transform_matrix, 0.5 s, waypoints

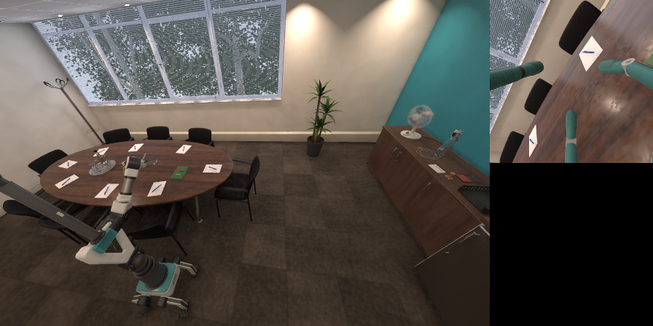R 226 -917 303, -7 -96 -26, 2 26 -96, 80, tips 0 -46 199, 40 23 199, -40 23 200. Base. Camera -964 408 1298, 11 -77 -63, -99 -7 -9
matrix: -0.997 0.020 -0.072 0.226 0.075 0.263 -0.962 -0.917 0.000 -0.965 -0.264 0.303; gripper: 0.080; thumb: 0.000 -0.046 0.199; index: 0.040 0.023 0.199; middle: -0.040 0.023 0.200
base: 0.000 0.000 0.000

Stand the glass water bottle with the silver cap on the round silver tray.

matrix: -0.997 0.021 -0.071 0.226 0.074 0.263 -0.962 -0.918 -0.001 -0.964 -0.264 0.302
base: -0.134 0.006 -0.002
